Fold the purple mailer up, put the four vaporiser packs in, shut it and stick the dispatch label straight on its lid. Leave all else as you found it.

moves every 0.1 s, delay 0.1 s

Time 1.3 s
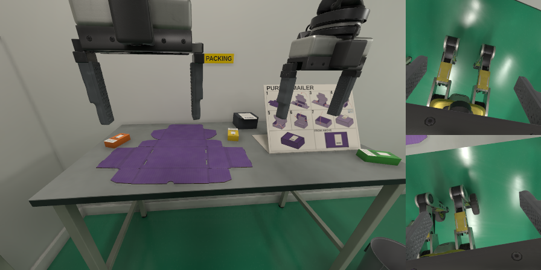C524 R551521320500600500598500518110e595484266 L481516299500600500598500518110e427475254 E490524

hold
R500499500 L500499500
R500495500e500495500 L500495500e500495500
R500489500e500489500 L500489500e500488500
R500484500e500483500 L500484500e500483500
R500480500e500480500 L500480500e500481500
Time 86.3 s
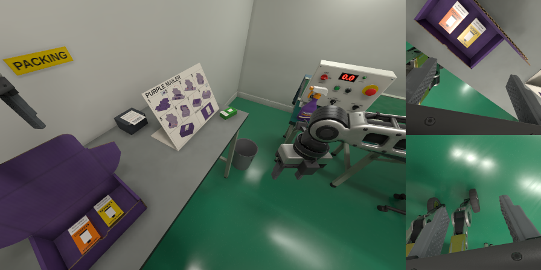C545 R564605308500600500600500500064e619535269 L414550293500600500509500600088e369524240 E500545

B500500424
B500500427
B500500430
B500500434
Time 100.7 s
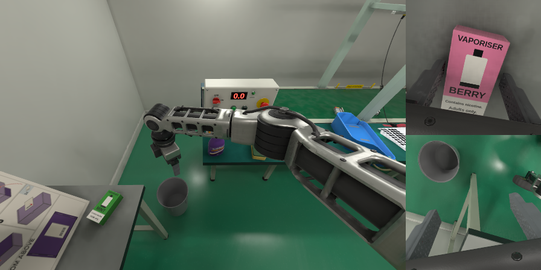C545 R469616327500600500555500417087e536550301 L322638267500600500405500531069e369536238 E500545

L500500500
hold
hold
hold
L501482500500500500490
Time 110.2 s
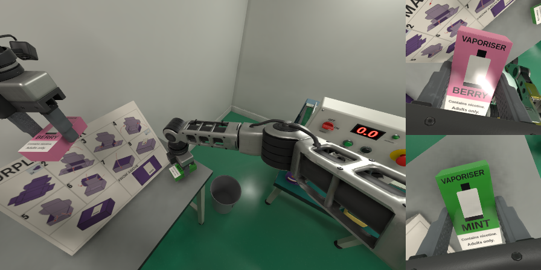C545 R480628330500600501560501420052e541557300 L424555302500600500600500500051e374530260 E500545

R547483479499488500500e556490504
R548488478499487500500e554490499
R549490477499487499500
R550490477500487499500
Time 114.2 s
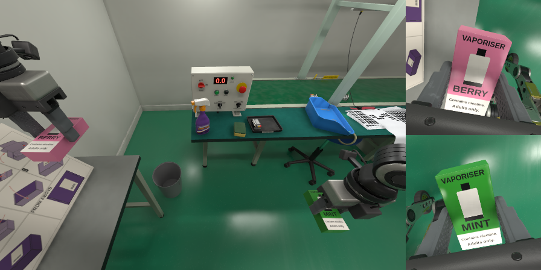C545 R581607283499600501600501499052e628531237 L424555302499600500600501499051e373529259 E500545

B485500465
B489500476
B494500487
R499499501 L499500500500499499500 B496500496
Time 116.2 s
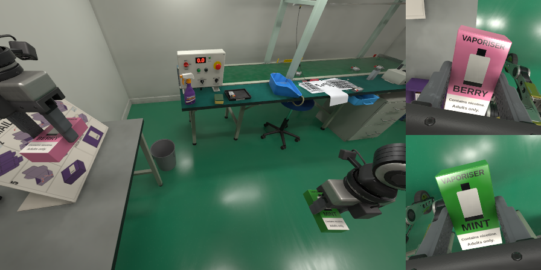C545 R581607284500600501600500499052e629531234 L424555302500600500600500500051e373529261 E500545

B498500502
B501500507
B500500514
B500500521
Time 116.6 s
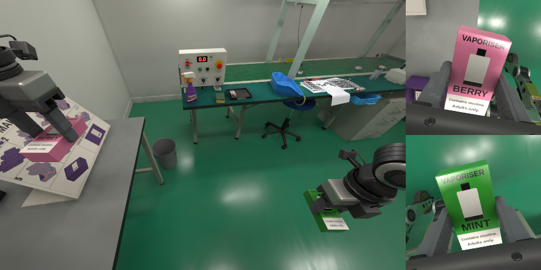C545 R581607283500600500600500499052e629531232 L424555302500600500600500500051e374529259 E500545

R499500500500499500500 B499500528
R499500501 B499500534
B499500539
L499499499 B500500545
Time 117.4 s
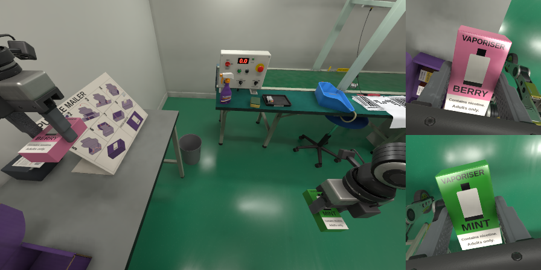C545 R581607284500600500600500500052e629531230 L423555302500600500600500500051e374529262 E500545

B499500569
B499500572
L499500499 B500500575
R500500501 B500500578
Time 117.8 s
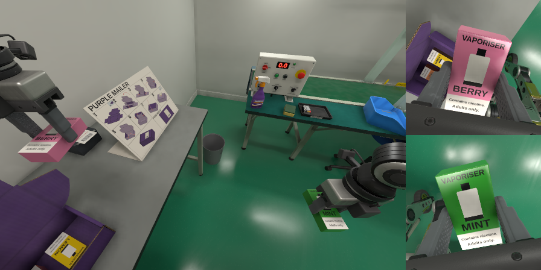C545 R581607284500600500600500500052e629531230 L423555302500600500600500500051e375529262 E500545

R499500501 B500500581
B500500583
B500500584
B499500584
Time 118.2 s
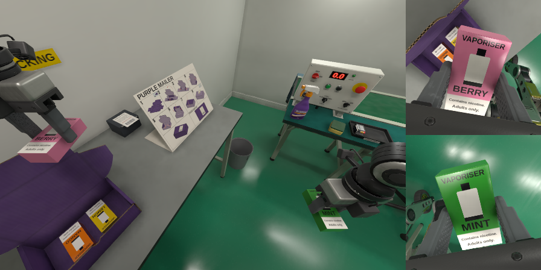C545 R581607284500600500600500500052e629532229 L423555302500600500600500500051e375529262 E500545

B499500584
B500500584
B500500583
B500500582
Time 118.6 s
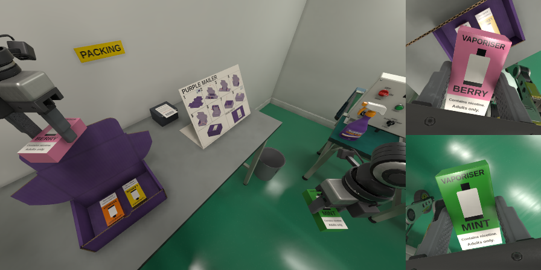C545 R581607284500600500600500500052e629532229 L423555302500600500600500500051e375529262 E500545

B500500580
B500500577
B499500574
B499500571
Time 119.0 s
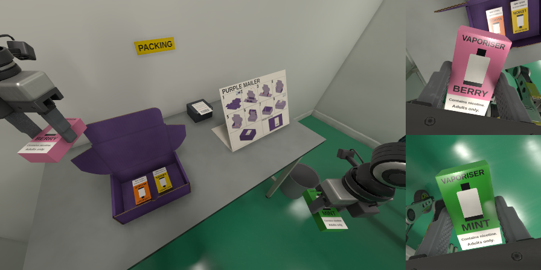C545 R581607284500600500600500500052e629532230 L423555302500600500600500500051e374529262 E500545

B500500568
B500500564
B500500559
L501500500 B500500554
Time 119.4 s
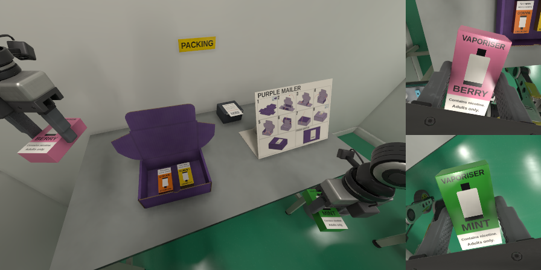C545 R581607284500600500600500500052e629532230 L423555302500600500600500500051e374529261 E500545

R501499499 B500500549
B500500544
B500500538
R500500500 B499500531
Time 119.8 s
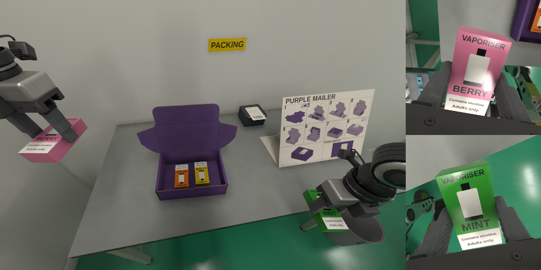C545 R581607284500600500600500500052e629531231 L423555302500600500600500500051e374529261 E500545

B499500525
B500500519
B500500513
R501500500 L501500501
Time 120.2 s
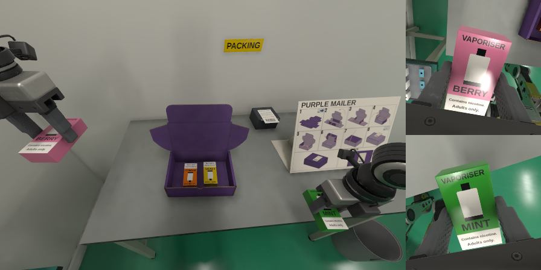C545 R581607284500600500600500500052e629531233 L423555302500600500600500500051e374529259 E500545

hold
hold
hold
hold
L500499500
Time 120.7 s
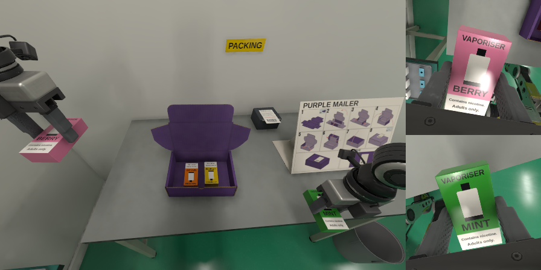C545 R581607284500600500600500500052e629531233 L424555302500600500600500500051e374529259 E500545

hold
hold
R489498516 L514513506
R478497532 L529526512
R473497542 L536533516
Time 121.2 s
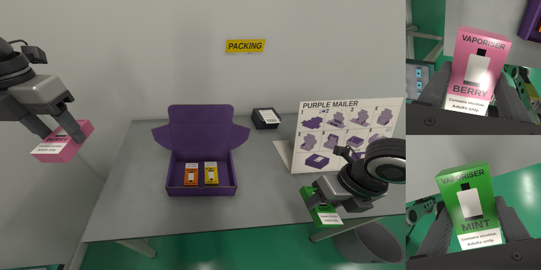C545 R578606289499600501600501500052e628532237 L428559304500600500600500500051e374530262 E500545

R472497543 L537533516
R474496538 L538533514
R478496532 L538534515
R487498518 L538534516
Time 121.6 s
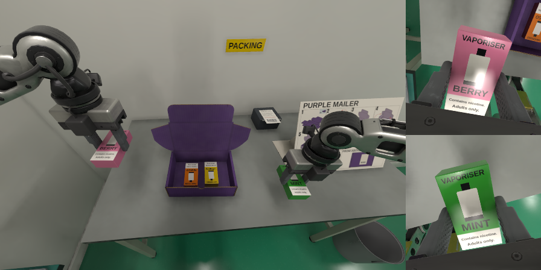C545 R567605305500600500600500500052e623535260 L444573310500600500600500500051e382536275 E500545

R496499506500500500500 L538534516
R500500500 L538534515501499500500
L538534515
L538534515
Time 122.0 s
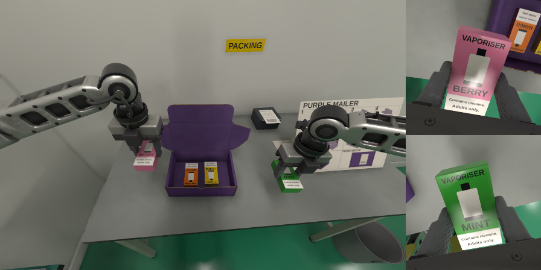C545 R564605309500600500600500500052e620536265 L461589317499600500600501500051e394544287 E500545

L538534516500500499500
L538534516
L537533516
L533530514
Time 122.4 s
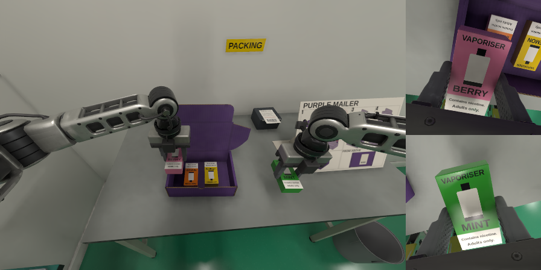C545 R564605308500600500600500500052e620536265 L478604323500600499600500500051e409552295 E500545

L527525512
L516514507
hold
L500500501
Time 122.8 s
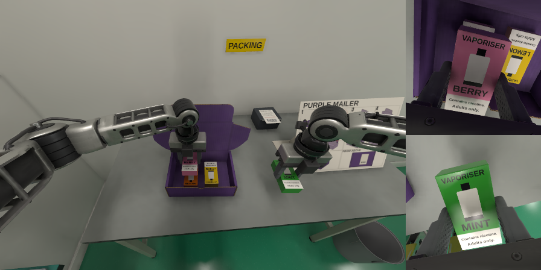C545 R564605308500600500600500500052e620536265 L487612327500600500600500500051e421556298 E500545

hold
L499502500500499500500
L499513500
L499524501
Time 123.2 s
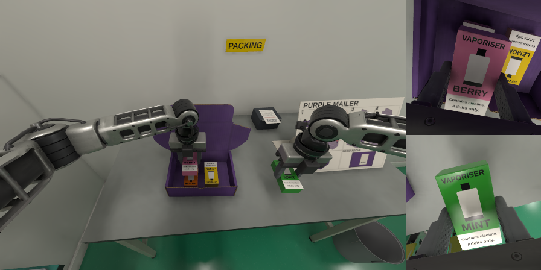C545 R564605308500600500600500500052e620536265 L487613327500600500600500501051e421557298 E500545

L500527500
L500523500
L500519500
L500515500
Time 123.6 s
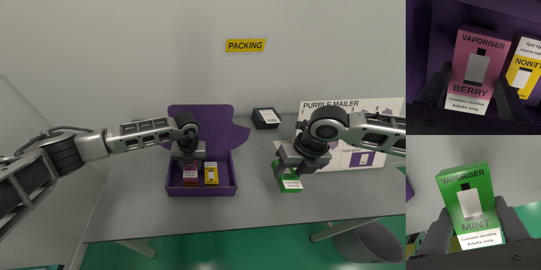C545 R564605308500600500600500500052e620536265 L487624327500600500600500501051e422561296 E500545

L500512500
L500509500500500500512
L500506500
hold
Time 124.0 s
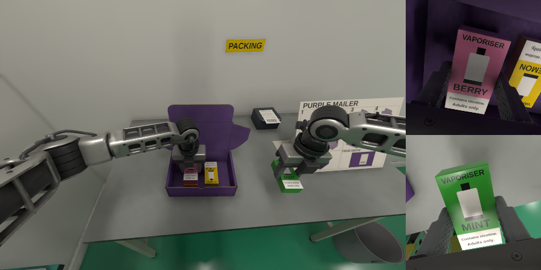C545 R564605309500600500600500500052e620536265 L487629328500600500600500501063e423563296 E500545

hold
hold
hold
hold
R483502506e491499517 L500480500500499500500
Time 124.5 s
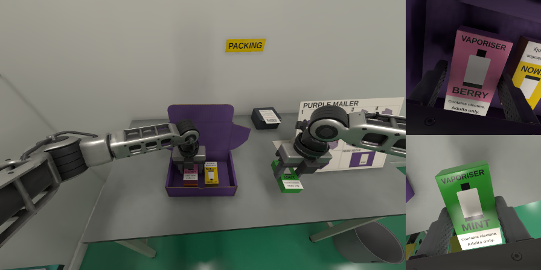C545 R564605308500600500600500500052e620536265 L487629328500600500600500501063e423563296 E500545

R465504512 L499460499500497499500
R456505515 L494453496498490498500
R454506515 L489456492497484497500
R453505515 L485459489497482497500
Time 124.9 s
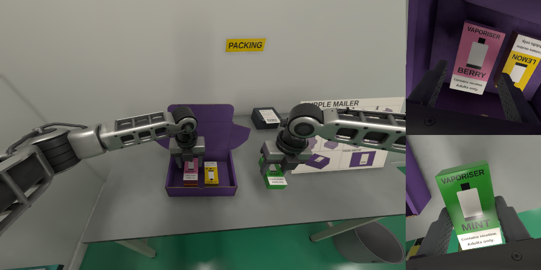C545 R552606313500600500600500500052e613537276 L486616327502600499600498508063e420558297 E500545

R453505516 L481461487496482496500
R453506516500499500500 L479462487496482496500
R453506515e458504528 L479462488496482496500
R453505515 L479462491496482497500
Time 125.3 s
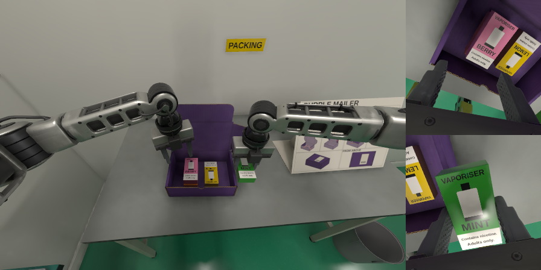C545 R532609320500600499600500500052e597541292 L478598322508600496593494535063e409552294 E500545

R454505516 L477462497496482497500
R459505514 L476466508496482496500
R466504511 L475469518497482496489
R480502506 L475471523497482497500
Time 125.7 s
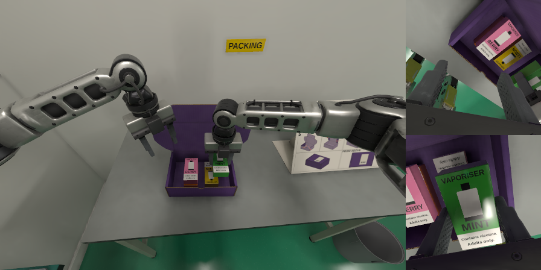C545 R512612326501600499600499501052e578544301 L468582321515599494580491560063e399546290 E500545

L476472526497482497484
L476472526496482496500
L476472526497482496490
L475473527497482497500e496478500
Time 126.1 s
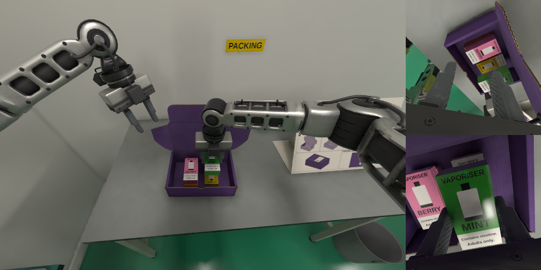C545 R507612328500600500600500501052e573545302 L457569332523597494560491580043e396541288 E500545

L475475527497482497490e497478500
L478489524497482496500
L482509520497482496490
L489528512497482497500
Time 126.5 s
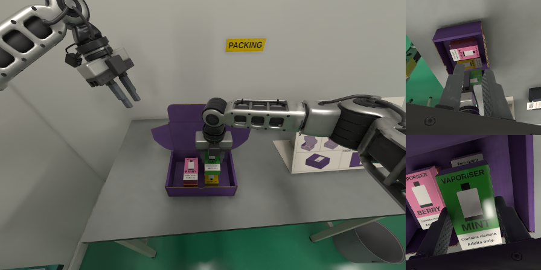C545 R507612328500600500600500501052e573545302 L447560343529595496536493593023e394533288 E500545

L497541505498483497494
L501549501499489498500
L500552500500496499495
L500548500
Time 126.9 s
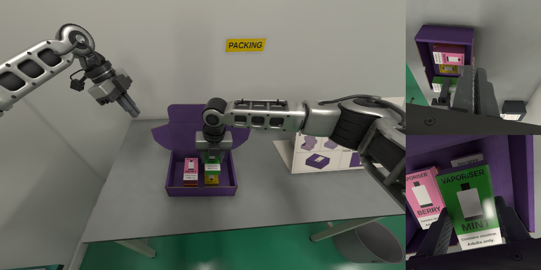C545 R507612328500600500600500501052e573545302 L444576346534594500513495599004e392541285 E500545

L500540500500500500500
L500523499
hold
L500500500
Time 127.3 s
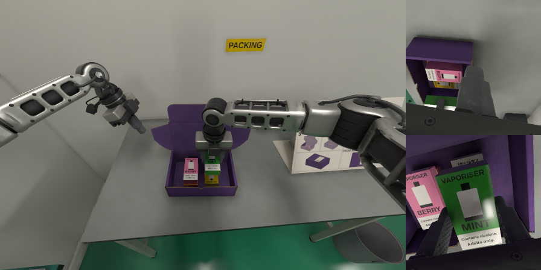C545 R507612328500600500600500501052e573545302 L445593346534594500512496599000e391547283 E500545

hold
R500502501
R500513501
R500525500
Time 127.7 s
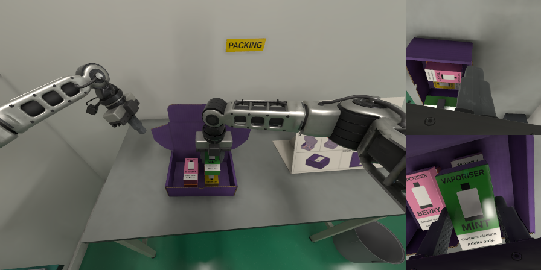C545 R507613328500600500600500501052e573545302 L444593346534594500512495599000e391547283 E500545

R500527499e496511498
R500523500e495508499
R500519500
R500515500
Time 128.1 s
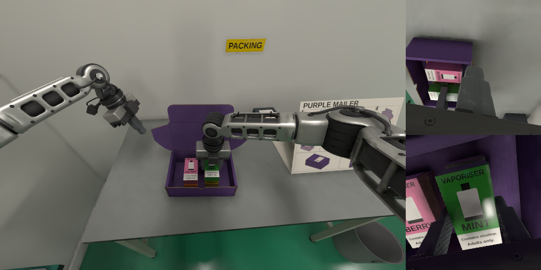C545 R507624328500600499600500501052e571550301 L444593346534594500512495599000e391547283 E500545

R500512500
R500509500501499500512
R500505500
R500504500500500500500
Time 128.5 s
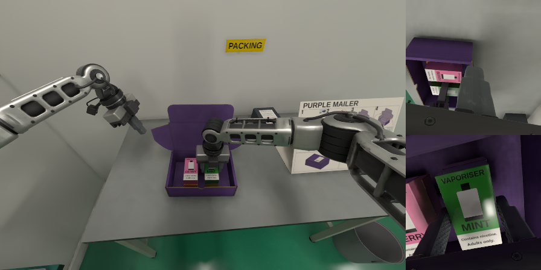C545 R507629328500600500600500501064e570552301 L444593346534594500512495599000e391547283 E500545

hold
hold
hold
R500479500
R500458500
